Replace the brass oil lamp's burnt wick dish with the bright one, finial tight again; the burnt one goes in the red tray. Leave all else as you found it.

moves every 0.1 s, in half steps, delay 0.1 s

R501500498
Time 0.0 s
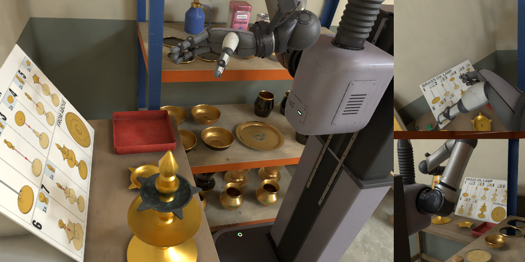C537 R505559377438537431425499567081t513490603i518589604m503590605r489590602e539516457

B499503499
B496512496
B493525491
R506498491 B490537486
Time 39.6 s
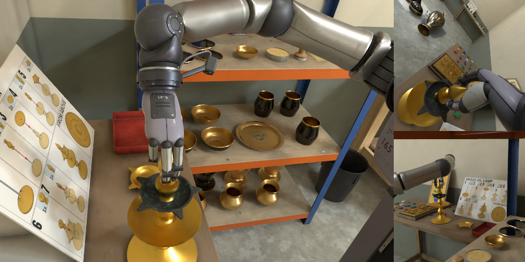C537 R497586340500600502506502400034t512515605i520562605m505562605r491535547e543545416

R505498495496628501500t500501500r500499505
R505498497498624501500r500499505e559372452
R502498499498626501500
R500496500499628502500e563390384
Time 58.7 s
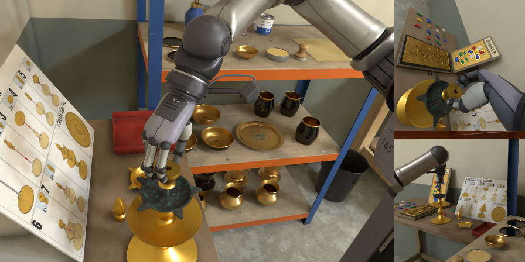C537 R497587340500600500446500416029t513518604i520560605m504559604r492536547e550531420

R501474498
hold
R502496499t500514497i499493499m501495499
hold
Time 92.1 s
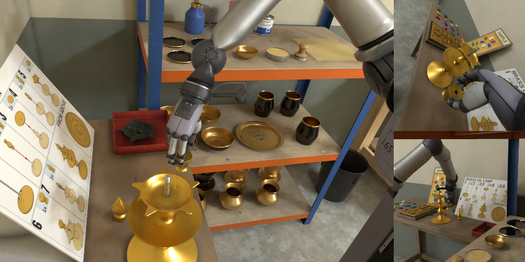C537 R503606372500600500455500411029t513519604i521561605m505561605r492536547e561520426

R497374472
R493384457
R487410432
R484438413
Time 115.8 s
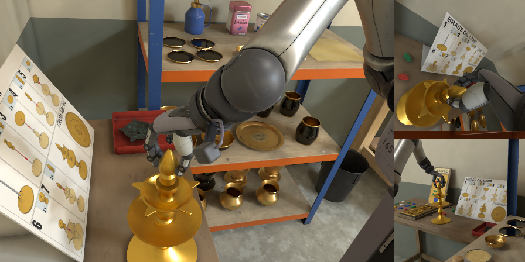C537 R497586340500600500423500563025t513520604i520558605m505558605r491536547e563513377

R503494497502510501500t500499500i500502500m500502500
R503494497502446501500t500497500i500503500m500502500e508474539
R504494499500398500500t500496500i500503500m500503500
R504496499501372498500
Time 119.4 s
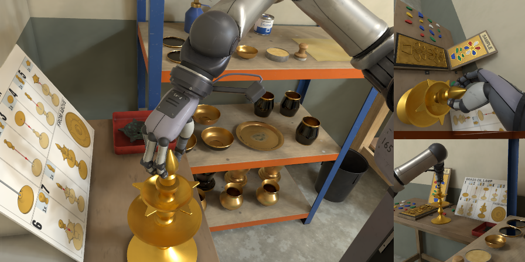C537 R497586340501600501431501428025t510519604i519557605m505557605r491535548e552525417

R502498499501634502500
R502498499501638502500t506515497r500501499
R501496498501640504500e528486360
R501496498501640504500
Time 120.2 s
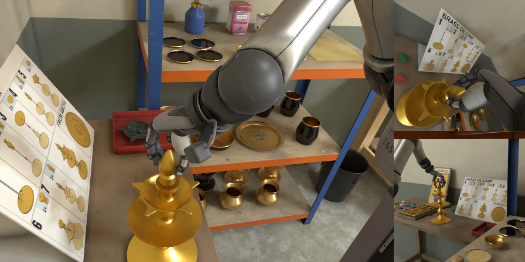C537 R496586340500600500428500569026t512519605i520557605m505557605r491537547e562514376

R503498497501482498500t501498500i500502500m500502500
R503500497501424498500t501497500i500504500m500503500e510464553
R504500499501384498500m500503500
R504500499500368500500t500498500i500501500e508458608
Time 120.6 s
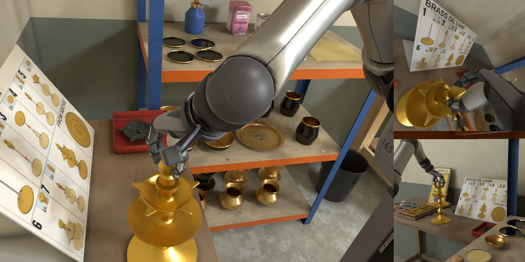C537 R496586340500600500431500573030t512517605i520560605m505560605r491537547e561515375

R504500499500362500500i500501500r500499503
R505498497500362500500m500501500r500499504e483502632
R505498497501362498500i500501500r500499504
R503498497500366500500i500501500r500499505
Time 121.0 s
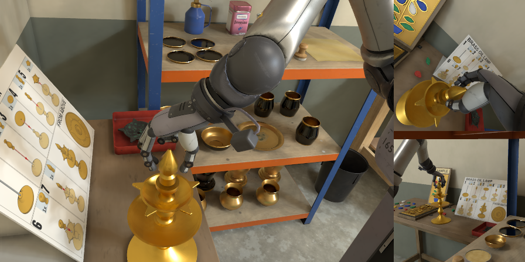C537 R497586340500600501400500503034t512515605i520562605m505562605r491536549e561510394

R500498500498370499500e443598632
R498500499498376499500r500499504
R495500503498378499500
R495500503498378499500
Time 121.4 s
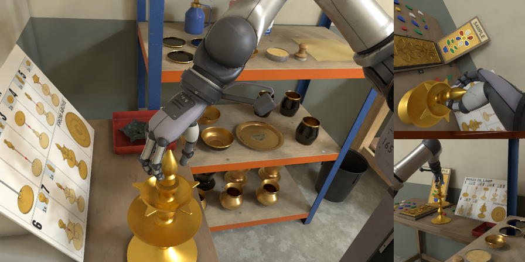C537 R497586339500600502426501432035t512515605i520563605m505563605r491535554e553523416

R498500501498374499500
R500500500499368498500e450598462
R502500499499362498500
R503500497499360498500
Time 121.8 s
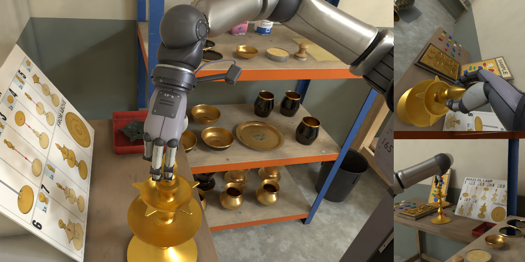C537 R496586340500600502490502401035t512515605i520563605m505563605r491534555e545542418

R505498497498376499500t500506500i500496500m500495500
R505498495498416499500
Ri500496500m500495500
Rt500500499i500496500m500495500
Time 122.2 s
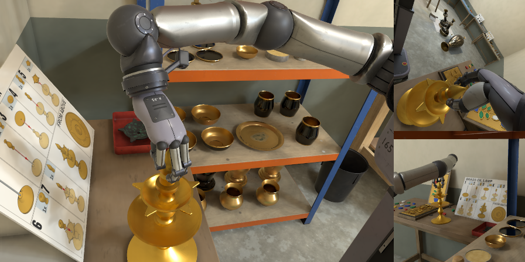C537 R496586340500600500557500418029t513518605i520560605m505559606r491534555e539549401

Ri500496500
Rt500506499i500499500m500498499
Rt501514498i500498499m500496498r500500498
Rt501520496i499495498m500494497
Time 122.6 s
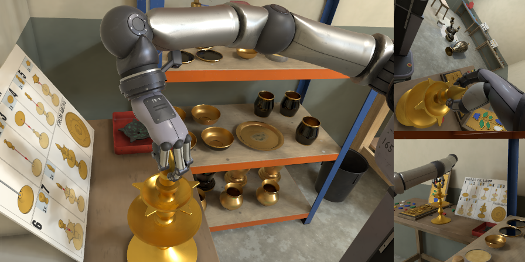C537 R497586340500600500562500422028t513517604i520557605m505556606r491534555e539549398

R502498499500502500500r500500498
R503498497501536502500i499493499m500492497r500500498
R503498497501580502500r500500498e513488595
R502498499499616502500r500500498
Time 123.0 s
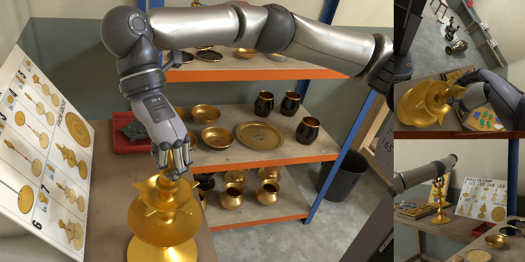C537 R496586340500600501558501419025t513519605i520558605m505557605r491534553e539549400

R502498499498632501500r500500498
R502498499498634501500
R503498497496634501500i499493498r500500498
R503498497496630501500
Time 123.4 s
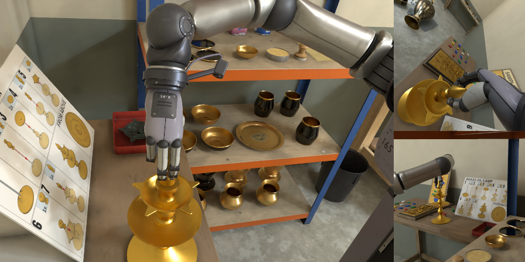C537 R496586340499600502491502400025t512519605i520558605m505557605r491534551e544542418

R503498497496626501500r500501498
R503498497498624501500e560374423
R503498497498626501500t504517495r500501498
R502498499499630502500
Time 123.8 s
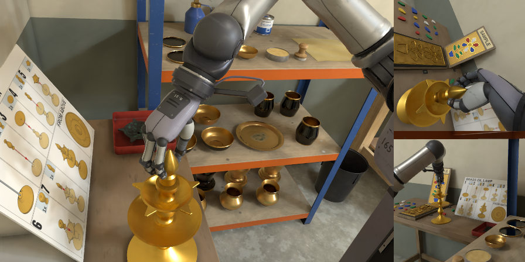C537 R497586340501600501426501433025t510519604i520557605m505557605r491535548e554522415

R501498498499636502500e552438357
R501498498501640504500t506516496r500501499
R501498498501640504500e520500365
R501498498503640503500
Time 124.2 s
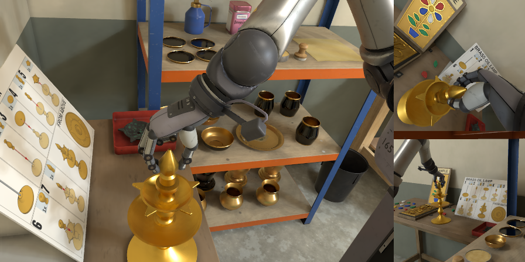C537 R497587340501600500400501503025t512520604i520558605m505558605r491536547e563509393

R501498496501640502500e484550390
R502498494502624501500t501510498i499496499m500495499e468562421
R502498494500582500500t500502500i500499500m500499500
R501498496500526500500t500499500i500502500m500502500
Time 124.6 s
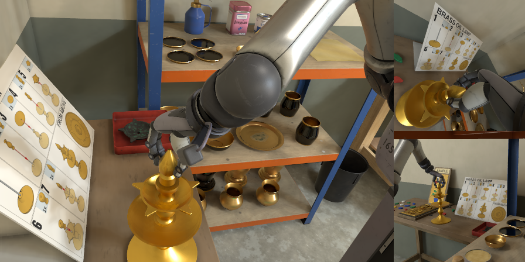C537 R497586340500600500432500574025t513519605i520557605m505557605r491536547e562515375

R501498496500458500500t501498500i500503500m500503500
R503498497502406499500t501498500i500505500m500504500e513460568
R504500499501374498500t501498500i500503500
R504500499501364498500
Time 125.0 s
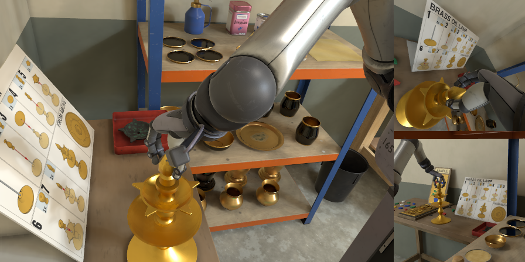C537 R496586340499600501427499568031t513516605i520560605m505560606r491536547e561514377

R505498497501362498500e492488626
R505498497501362498500m500502500r500499502
R503500497500364500500i500501500r500499504
R501500498498366499500r500499505e452578638
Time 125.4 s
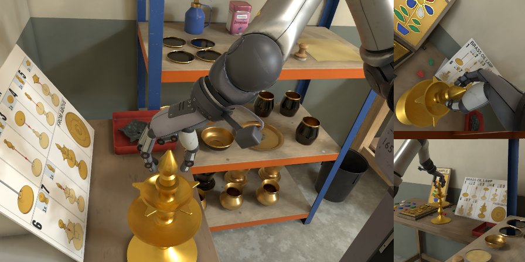C537 R497586340501600501400501495034t513515605i520562605m505562606r491536547e560511397

R500498500498372499500r500499505
R498498501498378499500t500501499r500499504e442626600
R495498503498378499500t500501499r500499504
R498500501498376499500t500501500
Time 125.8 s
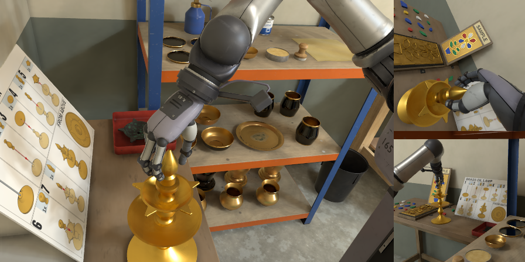C537 R497586340500600502431501427035t513515605i520563605m505563606r491534553e552526417

R500500500498372499500
R501500498498366499500
R503500497498362499500
R503498497499360498500t500501500i500499500m500497499
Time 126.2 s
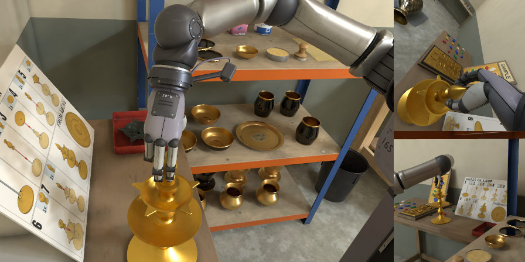C537 R496586340500600502497502400035t513516604i520563605m505563606r491534555e544543418

R505498497499390498500t500505500i500496500m500494499
R505498495498434499500
Rt499505500i500496500m500495500
Rt499500500i500496500m500496500
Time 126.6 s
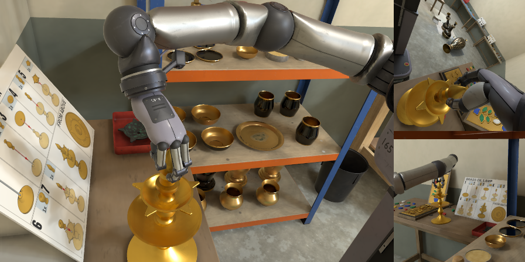C537 R496587340500600500559500420029t513518605i520560605m505559605r491534555e539549400

R502498501502498501500i500496500m500501500
Rt500506499i500499500m500498499
Rt501513497i499497499m500496498r500500498
Rt501517496i499495499m500493498
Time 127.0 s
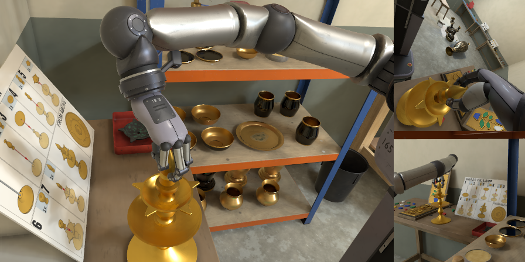C537 R497586340500600500562500422028t513518605i520558606m505558605r491534555e539549398

R502498499t501514496i499494498r500500497
R502498499500502500500t501513497i499493498e501506504
R502498499499532502500t501513497m500492498r500500498e500502544
R502498499499576502500t501514497m500493498r500500498
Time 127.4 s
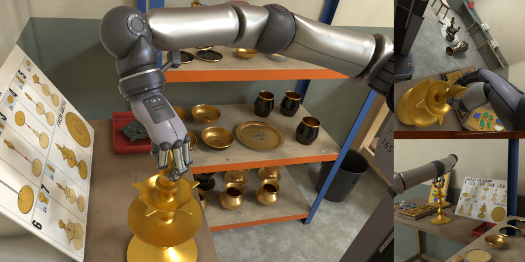C537 R496587340500600501562500422026t513520604i520559605m505558605r491534553e539549398

R502498499499614502500r500500498
R502498499499632502500t501516496r500500498
R502498499498636501500i499492499m500492498r500501498e542436588
R503498497496634501500r500501498
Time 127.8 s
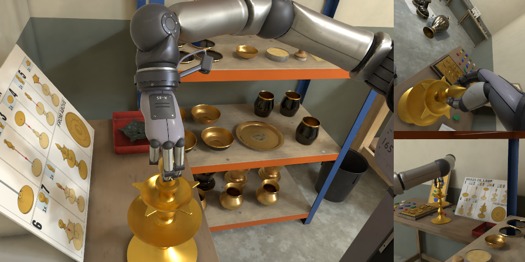C537 R496587340499600502513502401025t513520605i520558605m505557605r491534550e542545414

R505498497496630501500m500492497r500501498
R505498497496626501500i499493498r500501498
R505498495498624499500
R503498497498626501500
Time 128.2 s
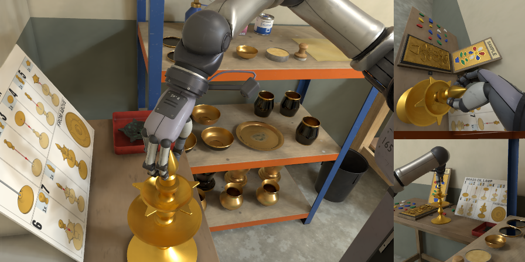C537 R497587340500600501440501420025t512520604i520558605m506557605r491535548e550529419

R502498499499630502500
R501498498499636502500t505516496m499491497
R501498498501640502500
R501498498501640504500e523496361
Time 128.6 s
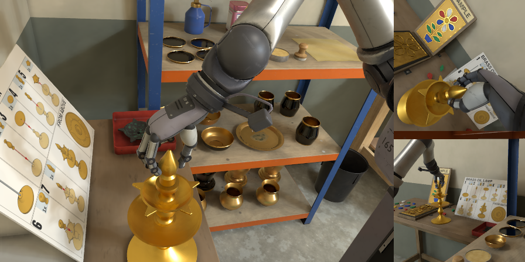C537 R497587340501600500402501481025t511520604i520558605m506558605r491536547e560511400

R501498496501640504500
R501498496501640502500e489548387
R504498495502628501500t502511498i500496499m500495498e471562415
R504498495502588501500t501503500i500499500m500499500
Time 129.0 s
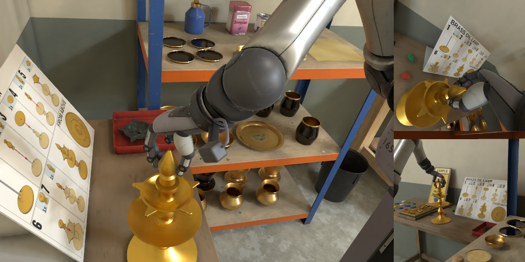C537 R497587340500600500419500558025t513519605i520557605m505557605r491536547e563512378

R503498497500532500500t500499500i500501500m500501500
R503498497501464498500t501498500i500503500m500502500e503484528
R503498497501410498500t501497500i500504500m500504500
R504498499501378498500i500504500e511456596
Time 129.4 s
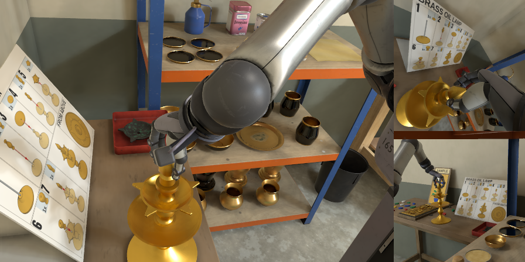C537 R496587340499600500439499579029t512517605i520559605m505559605r491536547e560517374

R504498499501364498500t500498500i500502500
R505498497501362498500i500501500m500502500r500499502
R505498497500362500500r500499504e481510632
R503498497498364499500r500499504
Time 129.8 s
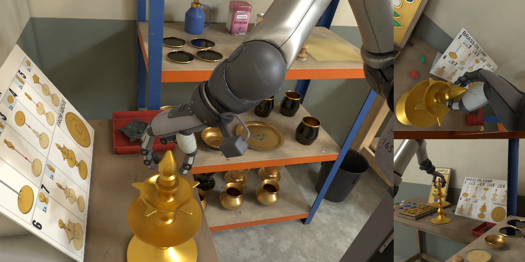C537 R497587340501600501401500517035t512515605i520562605m505562605r491536547e561511391

R502500499498366499500r500499505e452574638
R500500500498372499500i500501500r500499504e445604626
R498500501498378499500r500499504
R495498503498378499500r500500502
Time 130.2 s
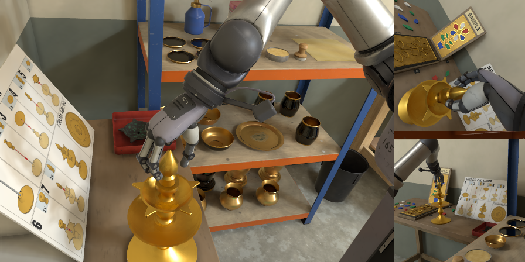C537 R497587339501600501419501442035t512515605i520563605m505563605r491534553e554520413

R498500501500376500500t500501500
R500500500498372499500
R500500500498366499500e455590452
R502498499498362499500
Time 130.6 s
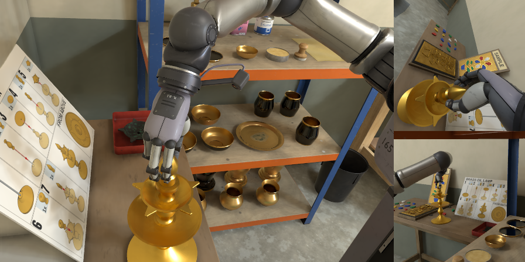C537 R497587340500600502476502403035t512515605i520563605m505563605r491534555e546539420

R503500497498360499500t500502500i500499500m501499500
R505498495498388499500t500506500i500495500m501495500
R505498495499430498500
Rt500505500i500495500m500495500
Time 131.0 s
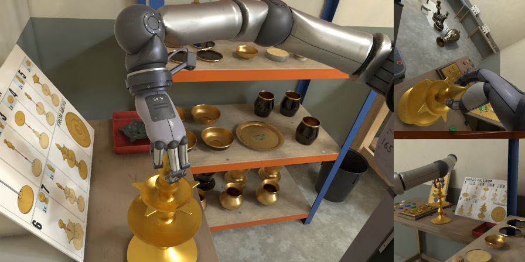C537 R496587340500600500551501414032t512517605i520562605m505562605r491534555e540549404

R504498499502490501500t500500499i500495500m500495500
Rt500506499i500499500m500498499
Rt501512497i499497499m499496498r500500498
Rt501519495i499495498m499494497
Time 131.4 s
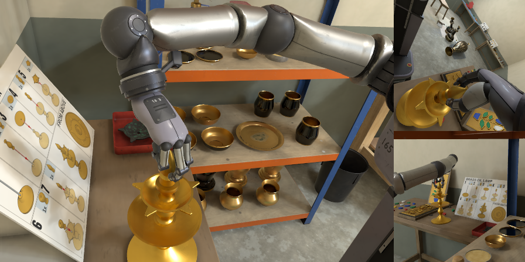C537 R497587340500600500562500422028t513517605i520558606m506558606r491534555e539550399

Rt501519495i499494498r500500497
R503498497500510500500m500493498
R501498496499550502500t501517496i499493499r500500498e504498561
R501498496499592502500r500500498
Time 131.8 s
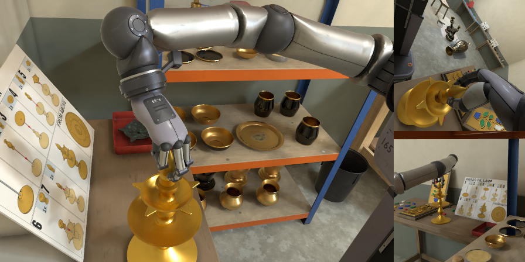C537 R497587340500600501561500421025t513520604i520558605m505558605r491534552e539550399

R502498499499622502500r500500498
R502498499499634502500
R503498497498636501500i499493498r500501498e546426575
R503498497496634501500
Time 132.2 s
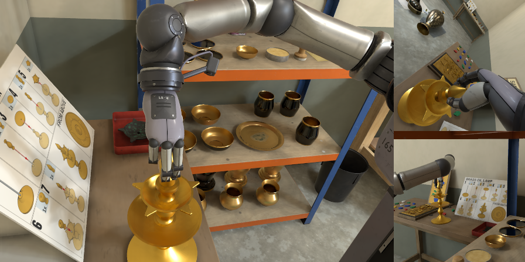C537 R497587340499600502505502400025t513520605i520558605m505558605r491534550e543544416

R503498497496628501500e554382492
R503498497496624501500r500501498
R503498497498624501500
R501498498498628501500e562388380
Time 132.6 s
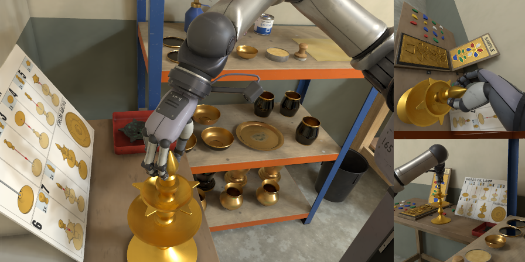C537 R497587340500600501435501424025t511520605i520558605m505558605r491535548e552526418

R501498498499634502500
R501498498499638502500e543450358
R501498498501640502500t505516496r500501500
R501498498501640502500e513510369
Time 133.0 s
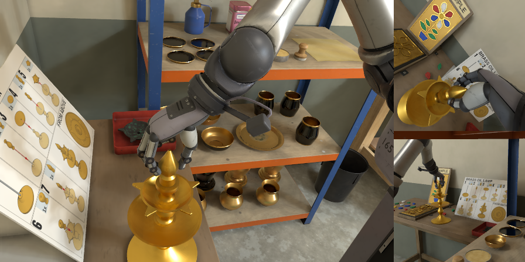C537 R497587340501600500401501490025t511520604i520558605m505558605r491536547e561510397

R501498498501640502500
R501498496501640502500t502516496e478558399
R501498496501612502500t501508498i500497499m500497499e469560431
R501498496500570500500t500501500i500501500m500501500
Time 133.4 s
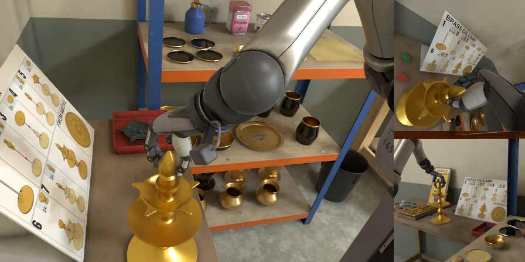C537 R497587340500600500424500565025t513520605i520558605m505558605r491537547e562514377

R503498497500504500500t501499500i500502500m500502500
R502498499501440498500t502498500i500504500m500503500e509472544
R502498499501392498500t501497500i500505500m500504500
R504500499501370498500i500503500e509458604
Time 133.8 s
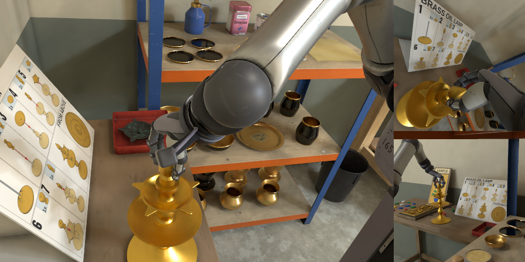C537 R496587340499600500436499577030t512517605i520560605m505560606r491537547e560517375

R505498497501362498500t500498500i500501500
R505500497501360498500
R505498497501360498500r500499502e475522636
R505500497498360499500r500498505
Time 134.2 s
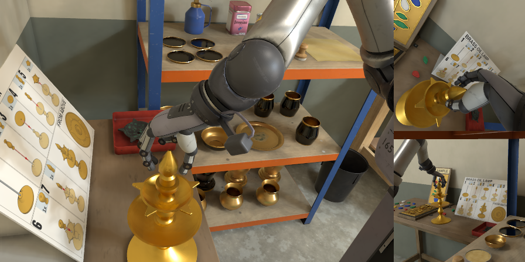C537 R496587340500600501400500510035t513515605i520563605m505563606r491537547e561511393

R502498499498364499500t500501500r500498506e447592639
R498498499498372499500r500498505
R495498503498376499500r500499504
R496500501498376499500i500501501
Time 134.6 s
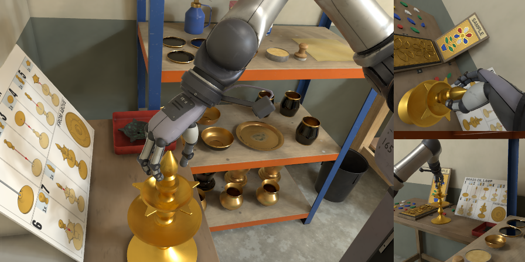C537 R497587340501600501424501436035t513515605i520562605m505563606r491534553e553523415

R499500502498374499500
R500500500498368499500e452600470
R502500499498364499500
R503500497498360499500
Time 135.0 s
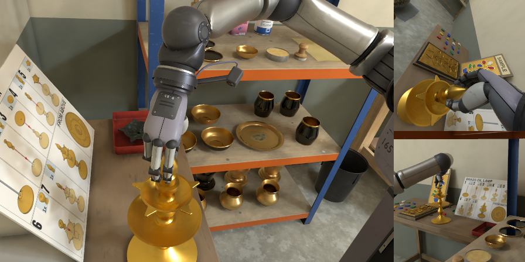C537 R496587340500600502486502401035t513515605i520564606m505563606r491534555e545541419

R503498497498370499500t500506500i500493500m500494500
R505498495498408499500
R505498497500450500500t500506500i500493500m500494500
Rt500502499i500497499m500499499
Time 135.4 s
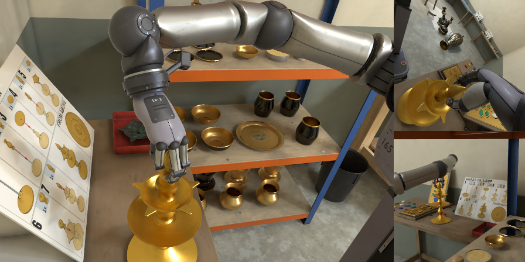C537 R496587340500600500556500417028t513518605i520560606m505559606r491534555e539549402

Rt500509498i499495499m500498499r500500499
Rt500515496i499493498m500495498r500500497
Rt501517495i499491497m500493497
R502498499500500500500
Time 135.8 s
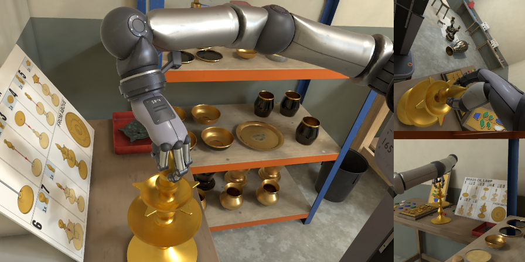C537 R496587340500600500562500422026t513519605i520558606m505558605r491534554e539550399

Rt501517496i499490498m500493498r500500498
R503498497500528500500r500500498
R502498499502572501500t500517496r500500498e510490584
R502498499499610502500
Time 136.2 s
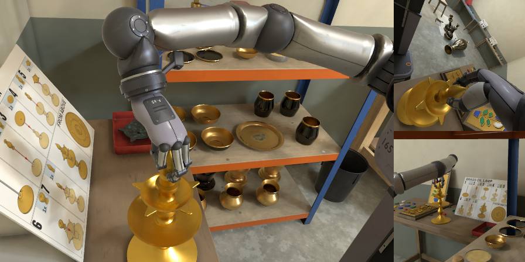C537 R496587340500600501556501417025t513519605i521557606m505557605r491534551e539549400

R502498499499630502500r500501498
R502498499498636501500e543438593
R503498497498636501500
R503498497495632503500t503517495r500501498
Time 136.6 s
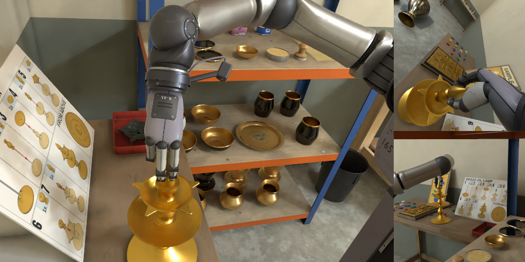C537 R496587340500600502485502401025t511520605i521557606m505557605r491535549e544543418

R503498497496626501500
R503498497496624501500
R503498497498626501500
R502498499499630502500e561398369
